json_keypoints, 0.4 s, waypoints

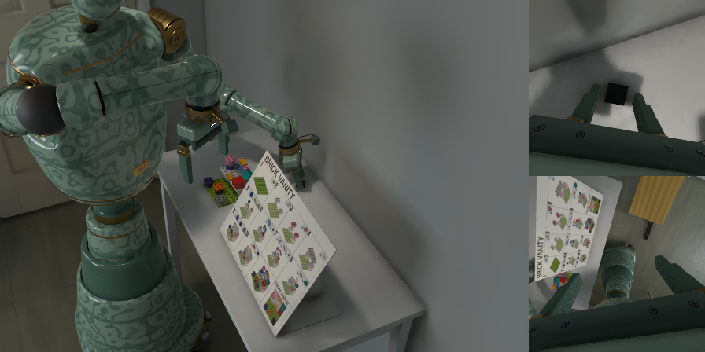R 465 -102 511, 0 0 -100, 0 -100 0, 110. L 369 482 24, 26 14 -96, 47 -88 0, 50. Base. Camera 1123 -869 1302, -43 64 -63, 83 56 2
{"right": {"points": [464.7, -102.3, 631.5, 465.0, -37.5, 511.4, 465.0, -167.4, 511.6]}, "left": {"points": [337.5, 464.9, 139.1, 385.2, 451.2, 24.4, 352.2, 512.6, 24.5]}, "base": [0.0, 0.0, 0.000]}

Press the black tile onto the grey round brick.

{"right": {"points": [465.0, -102.5, 631.5, 464.9, -37.5, 511.4, 464.9, -167.5, 511.5]}, "left": {"points": [340.6, 466.9, 131.0, 388.5, 453.5, 16.3, 355.5, 514.9, 16.5]}, "base": [0.0, 0.2, 0.000]}
